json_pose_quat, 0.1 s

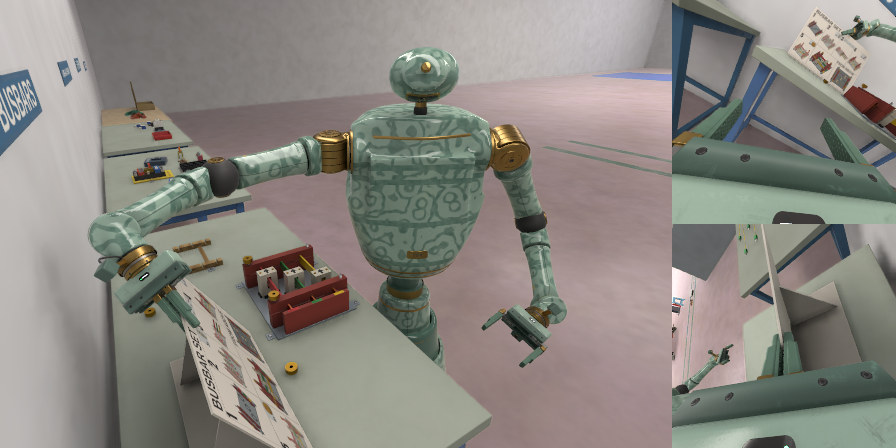R 571 -477 1111, 40 66 -63, 45 -74 -50, 3. L 327 206 826, 58 -81 -7, -76 -57 33, 110. Base. Camera 1066 -212 1532, -90 -2 -43, -1 100 -2
{"right": {"position": [0.571, -0.477, 1.111], "rotation": [0.327, -0.891, -0.148, -0.277], "gripper": 0.003}, "left": {"position": [0.327, 0.206, 0.826], "rotation": [0.408, 0.697, -0.222, 0.546], "gripper": 0.110}, "base": [0.000, 0.000, 0.000]}

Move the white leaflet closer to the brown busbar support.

{"right": {"position": [0.570, -0.477, 1.105], "rotation": [0.328, -0.891, -0.147, -0.275], "gripper": 0.001}, "left": {"position": [0.327, 0.206, 0.825]}}
